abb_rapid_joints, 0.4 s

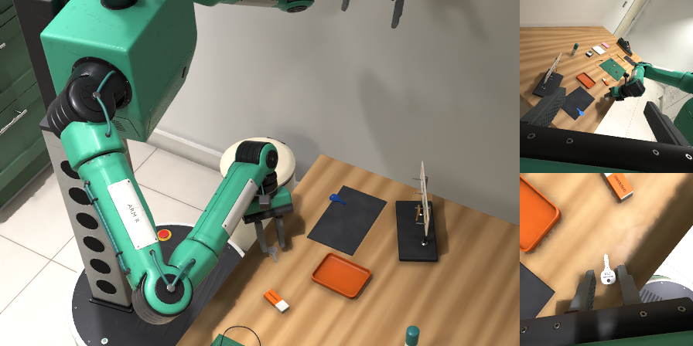R joints 49 38 -75 127 -141 115 130, 441 -185 26, 25 -33 -91, -80 -60 0, 31. L joints 39 49 -8 108 -60 80 -17, 538 250 367, 10 -95 -30, -91 -21 36, 110. Torso joints 661. Camera 890 -1313 1473, -27 65 -71, 94 33 -5
T_ROB_R: MoveAbsJ [49.2,37.8,-75.3,127.2,-141.1,115.4,130.3], vmax, fine, tool0;
T_ROB_R: g_MoveTo 30.7;
T_ROB_L: MoveAbsJ [39.3,48.9,-8.0,107.8,-60.1,80.2,-17.4], vmax, fine, tool0;
T_ROB_L: g_MoveTo 110.0;
Set_torso [660.7];

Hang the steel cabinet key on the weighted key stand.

T_ROB_R: MoveAbsJ [50.0,37.6,-76.2,126.4,-140.0,115.3,132.9], vmax, fine, tool0;
T_ROB_L: MoveAbsJ [39.2,49.0,-7.9,107.8,-60.1,80.2,-17.5], vmax, fine, tool0;
